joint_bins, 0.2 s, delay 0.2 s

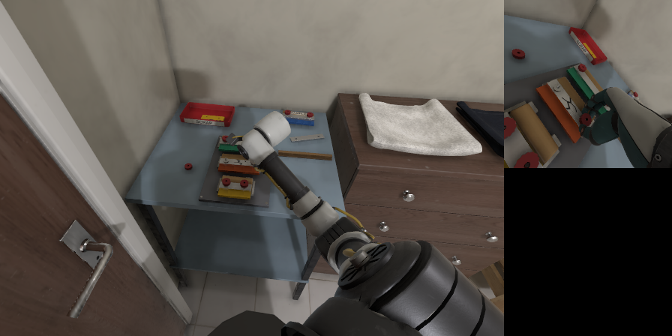R joints 17 33 101 17 -81 27, 507 -438 58, 0 0 -100, 92 -40 0, 18, tips 16 31 124, 24 64 125, 6 63 125, -10 43 56, -22 42 51. Torso joints 358. Base. Head -39 44. Camera 69 -57 611, 53 -45 -72, -63 -77 2

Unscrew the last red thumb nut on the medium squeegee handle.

142 139 106 188 123 45 7 128 128 128 128 128 128 128 128 128 128 128 128 128 128 128 128 128 128 128 128 128
